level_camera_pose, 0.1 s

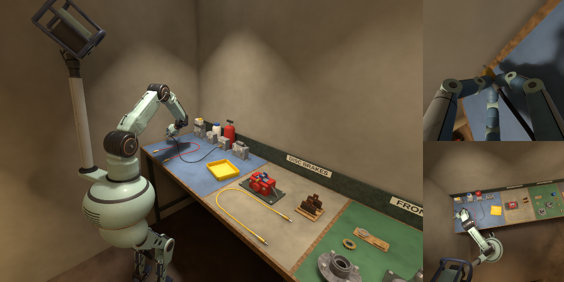R -361 621 1510, -60 66 45, 52 75 -40, 6, tips 0 -10 144, 11 4 144, -10 4 144. Base. Camera 1534, 0 41 91, 100 0 0
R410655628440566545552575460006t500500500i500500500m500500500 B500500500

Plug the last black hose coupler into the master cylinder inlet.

R412651629451571550548570448000t500507496i482493488m518493489
